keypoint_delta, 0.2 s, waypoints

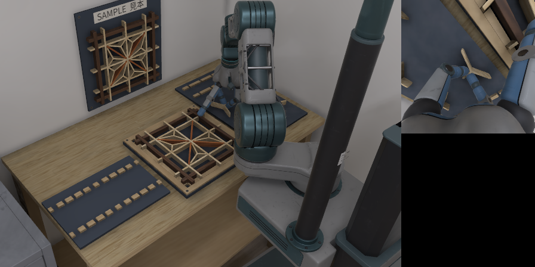R 132 924 1280, 0 100 0, -71 1 71, 0, tips 0 -11 157, 129 0 133, 0 8 156, -126 0 136. Base. Camera 1759, 3 64 77, 100 -5 0

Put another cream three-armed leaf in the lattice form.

R498477497500500501501500502t500507496i500500500m500489494r500500500 B500500500
